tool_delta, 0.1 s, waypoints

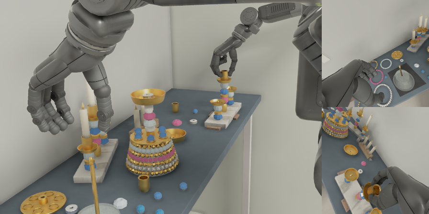R 226 343 1390, 1 100 0, -100 1 -6, 21, tips 16 30 124, 24 65 125, 6 67 125, -10 40 59, -21 40 53. L -119 182 499, 8 98 18, 91 1 -41, 47, tips 15 -16 124, 21 -78 126, 4 -78 125, -12 -78 122, -27 -80 109. Base. Camera 518, -2 32 95, 100 5 0

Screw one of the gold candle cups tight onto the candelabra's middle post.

R499499499499500547486t501517495i499492498m499490496r500501498l500500500 L500499500500500500501t500500500i500500500m500500500r500500500l500500500 B500500500
